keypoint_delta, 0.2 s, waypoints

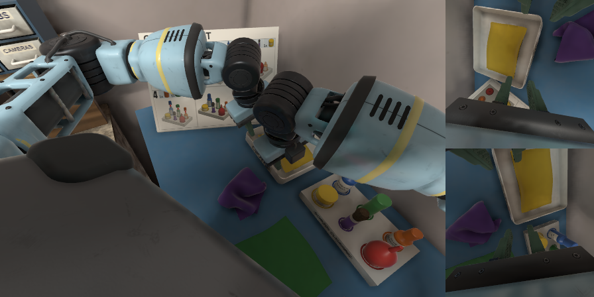R 149 387 267, 28 95 15, 85 -32 42, 31. L 96 387 377, 29 95 15, -85 33 -42, 32. Base. Head 36 52. Camera 484, 0 79 62, 100 0 0

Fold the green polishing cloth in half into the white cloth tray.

R499499500500499497500500498 L500497499499501499499501499 E500500
